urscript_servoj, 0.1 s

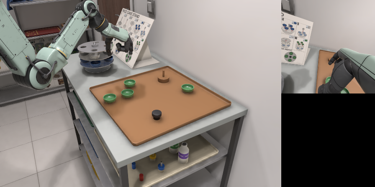R joints -16 13 108 -22 -88 54, 649 105 168, 16 20 -97, 77 -63 0, 56, tips 20 4 149, 20 107 150, 8 52 90, -13 48 80. Torso joints 760. Base. Camera -34 -709 562, 61 61 -51, 69 -72 -3
servoj([-0.2829, 0.2346, 1.8883, -0.3910, -1.5402, 0.9497])
rq_move(131)
set_thumb([0.020, 0.004, 0.149])
set_index([0.020, 0.107, 0.150])
set_middle([0.008, 0.052, 0.090])
set_ring([-0.013, 0.048, 0.080])
set_torso([0.760])
set_base([0.000, 0.000, 0.0000])

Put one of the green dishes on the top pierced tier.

servoj([-0.1928, 0.1760, 1.8825, -0.3483, -1.4528, 0.8999])
set_middle([0.008, 0.052, 0.089])
set_ring([-0.013, 0.049, 0.080])
set_base([0.000, 0.000, 0.0002])
